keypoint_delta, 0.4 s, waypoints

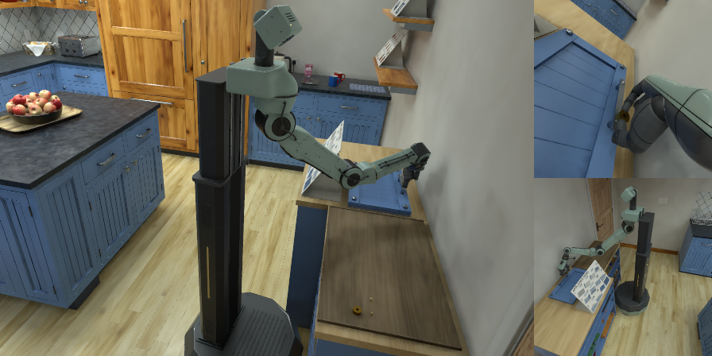R 715 831 1525, 2 100 2, 41 -3 91, 9, tips 24 36 129, 25 74 131, 8 54 76, -13 52 67. Base. Camera 912, 3 48 88, 100 -6 0

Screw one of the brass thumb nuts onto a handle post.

R499502499504500508496501491t501511496i502486493m500500500r500500500 B500500500
